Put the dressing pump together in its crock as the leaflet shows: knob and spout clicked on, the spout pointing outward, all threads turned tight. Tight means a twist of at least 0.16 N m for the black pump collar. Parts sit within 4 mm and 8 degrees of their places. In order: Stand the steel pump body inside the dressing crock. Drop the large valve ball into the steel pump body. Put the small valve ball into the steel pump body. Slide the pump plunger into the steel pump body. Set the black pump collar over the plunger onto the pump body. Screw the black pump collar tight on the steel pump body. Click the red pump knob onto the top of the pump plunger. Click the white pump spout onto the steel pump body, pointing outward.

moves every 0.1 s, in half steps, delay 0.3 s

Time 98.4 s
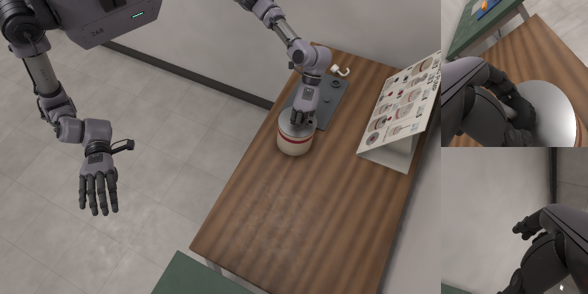C558 R424696329517546413525413458096t515488623i526605624m505606625r484606622l460602603e352731429 L552771442501600499546500589041t515481624i523426625m505425625r488457555l472460551e515705523

L496510501501554503500
L496510501501554503500
L495510503502554501500
L495510503502554501500
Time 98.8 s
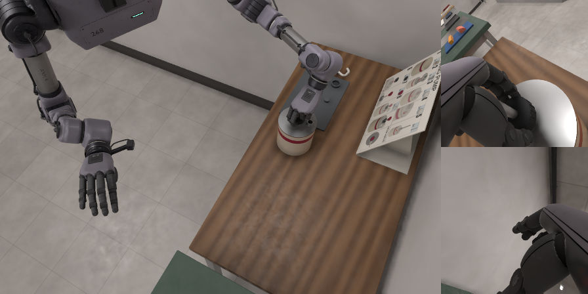C558 R424696329517546413525413459096t515488623i526605624m505606625r484606622l460602603e352731429 L552771442501600499576500566041t517481624i523426625m505426625r488457555l472460551e516708512

L495508503501546503500
L497502501500482500500t499459484i498521495
Lm500518494
L497502503
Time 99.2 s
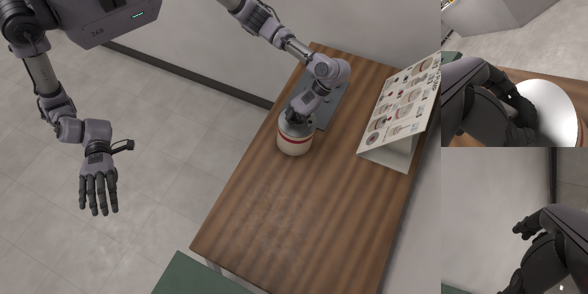C558 R424696328517546413525413459096t515488623i526605624m505606625r484606622l460602603e352731429 L553771442501600498594500535041t520482624i523425625m505427625r488457555l472460551e516711499

hold
hold
hold
Lt501476494i499511498m500512497
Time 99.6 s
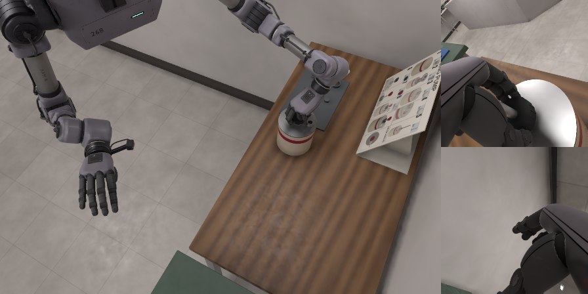C558 R424696329518546413525413459096t515488623i526605624m505606625r484606622l460602603e352731429 L552771443501600499587500549041t515481624i523426625m505425625r488457555l472460551e516710505

L498500499t500498500i500501500m500501500
Lt500501500i500499500m500499500
hold
Lt500499500i500499500m500499500
Lt500499500i500499500m500499500
Lt500503500i500495500m500496500
Lt500508499i501492500m500492500r500502505l500501504
Lm500494500r500501505l501502505
L501498498t500503500i500497500m500498500r500501505l501502506
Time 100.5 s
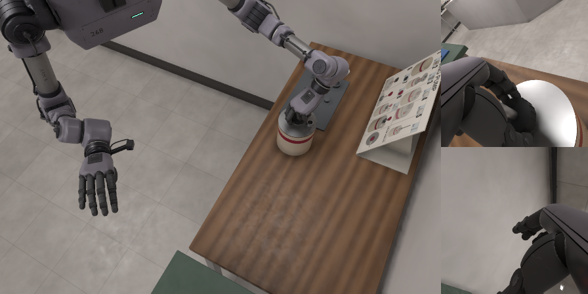C558 R424696329517546413525413458096t515488623i526605624m505606625r484606622l460602603e352731429 L552771443501600499587500549048t515485624i523422625m505422625r488457555l472460551e516710505

L506482494500496500500t500499501i500501501r500501506l500501504
L517464486502488501500t500497501l500500503
L537474470504472501500i500501500r500501504l500500502
L556498455505456504500
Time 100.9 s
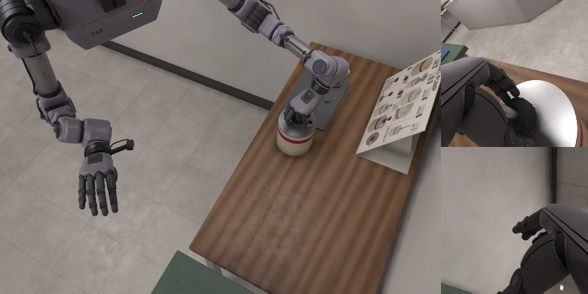C558 R424696329517546413525413458096t515488623i526605624m505606625r484606622l460602603e352731429 L552769442501600499587500549060t515491624i524416625m505417625r489459562l473462557e517709505

L552502468503446503500r500500501
L539488497504442501500
L520470542503440499500
L501456571501442496500
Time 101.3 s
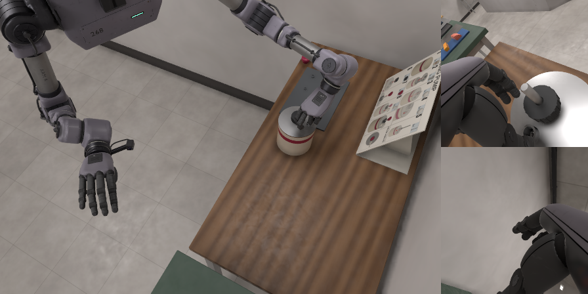C558 R424696328517546413525413459096t515488623i526605624m505606625r484606622l460602603e352731429 L562766434499600501570500572057t515489625i524417625m505417625r489460566l473462559e520708499

L497466583501442498500
L507492578498442499500
L524528564496444499500
L538558558496444499500
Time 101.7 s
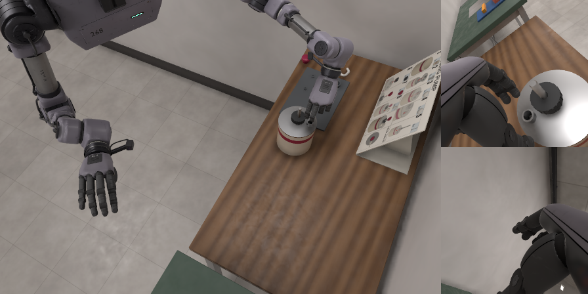C558 R424696329518547413525413458096t515488623i526605624m505606625r484606622l460602603e352731429 L564759447500600504533497594057t515489625i524417625m505417625r489460566l473462559e523693527

L548576553498446499500
L552582550498448499500
L554584548499448497500
L553586550499446496500
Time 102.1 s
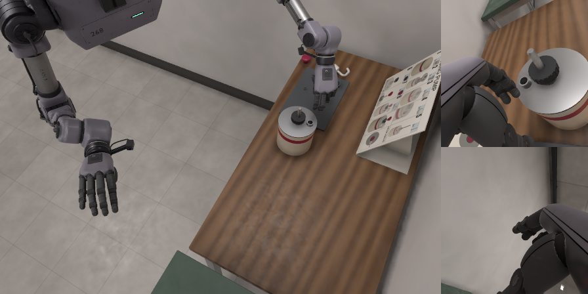C558 R424696329518546413525413458096t515488623i526605624m505606625r484606622l460602603e352731429 L572769459499600501492499600057t515489625i524417625m505417625r489460566l473462559e522687536

L543572543501456496500
L534558534501464498500
L521534519501480498500
hold
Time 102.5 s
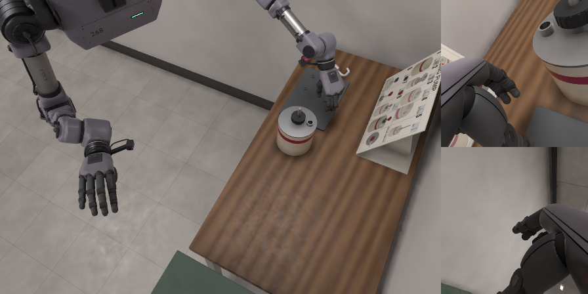C558 R424696329517546413525413458096t515488623i526605624m505606625r484606622l460602603e352731429 L582786469499600500457500590057t515489625i524417625m505417625r489460566l473462559e515700532

L501504503
hold
hold
hold
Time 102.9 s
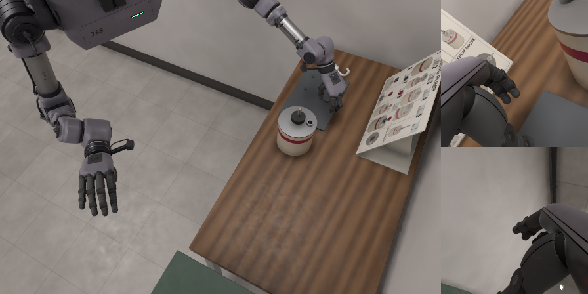C558 R424696329517546413525413458096t515488623i526605624m505606625r484606622l460602603e352731429 L585790471500600500449500586057t515489625i524417625m505417625r489460566l473462559e513703529

B501500502
L500500500500498500500 B503501511
B505501525
B509502540
B512503552
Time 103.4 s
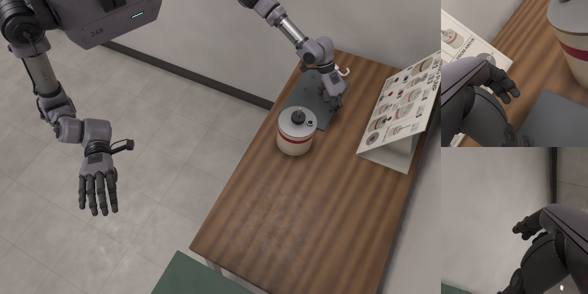C558 R425696329518546413526413459096t515488623i526605624m505606625r484606622l460602603e353731428 L585790472500600500449500586057t515489625i524417625m505417625r489460566l473462559e513703530

B514504561
B516505569
B517505574
B516505574
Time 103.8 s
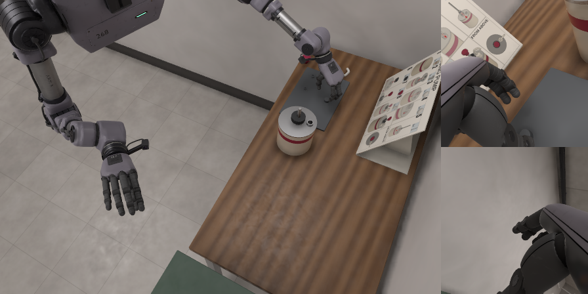C558 R446696329529546416531413462096t515488623i526605624m505606625r484606622l460602603e363731418 L587790491500600500438500578057t515489625i524417625m505417625r489460566l473462559e506703541

B516505573
B515504566
B513503558
B510503545
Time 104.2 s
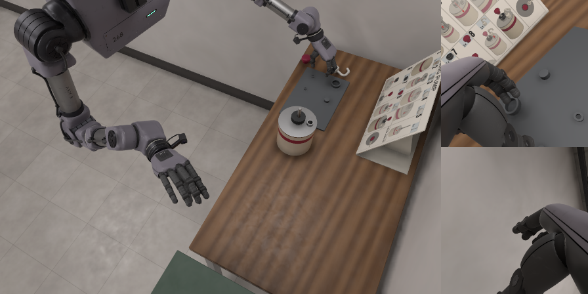C558 R481696336546546424538413470096t515488623i526605624m505606625r484606622l460602603e382731405 L584790525500600500423500563057t515489625i524417625m505417625r489460566l473462559e495703556

B507502533
B504501518
hold
hold
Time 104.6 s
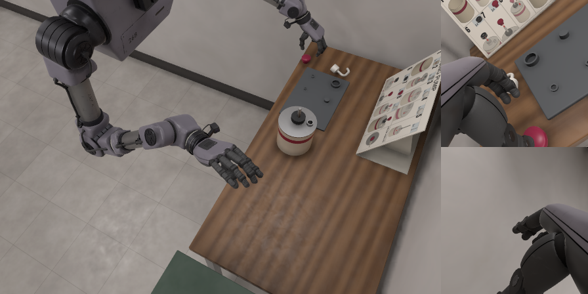C558 R506696346557546432542413476096t515488623i526605624m505606625r484606622l460602603e395731399 L577790549500600500414500550057t515489625i524417625m505417625r489460566l473462559e485703565

hold
hold
hold
L501514496t500497500i500503500m500503500
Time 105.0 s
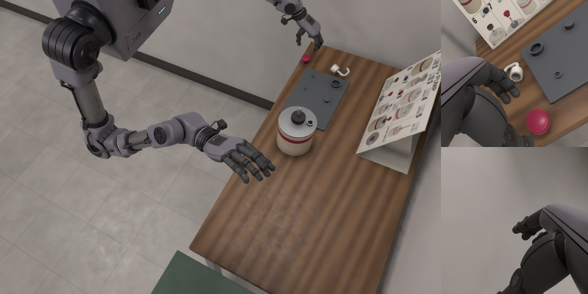C558 R508696347559546434543413477096t515488623i526605624m505606625r484606622l460602603e396731398 L576790551500600500413500549057t515489625i524417625m505417625r489460566l473462559e485703565

L500530492t501490499i500505500m500505499r500500499l500500499
L501538490t501500500i500501500m500501500r500499500l500500501
L502538492t500496500i500503500m500503500r500499500l500500501
L502536494t500503500i500499500m500499500r500500501
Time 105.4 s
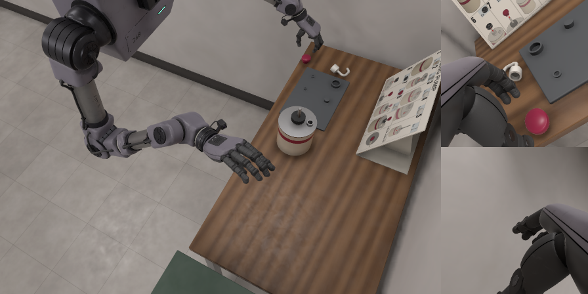C558 R508696347559546434543413477096t515488623i526605624m505606625r484606622l460602603e396731398 L576793551500600500413500549051t515485624i523420625m505420625r489460566l473462559e485705562

L501532496
L500532500i500499500m500499500l500500499
L500528500
L500516500
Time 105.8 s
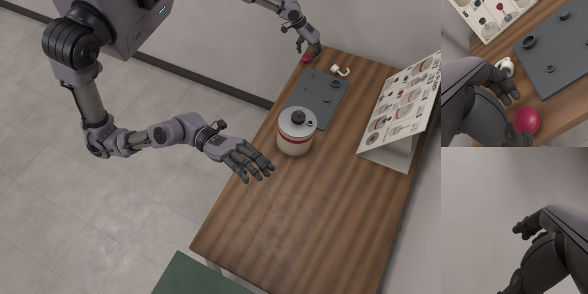C558 R508696347559546433543413477096t515488623i526605624m505606625r484606622l460602603e396731398 L576801549500600500413500549050t515485624i523421625m505420625r489460566l473462560e488710556

L500506500
hold
hold
Lt500498500i500502500m500501500
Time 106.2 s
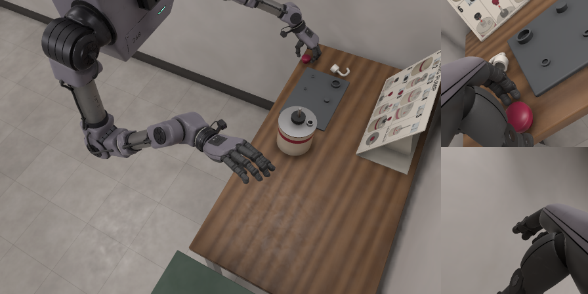C558 R508696347559546434543413477096t515488623i526605624m505606625r484606622l460602603e396731398 L576805549500600500413500549051t515486624i523420625m505420625r489460566l473462559e490711552

L499502502t500495500i500505500m500505500
L499502502501500498500t500495500
Lt500496500i500505500m500505500
Lt500496500i500505500m500504500
Lt500496500i500505500m500504500
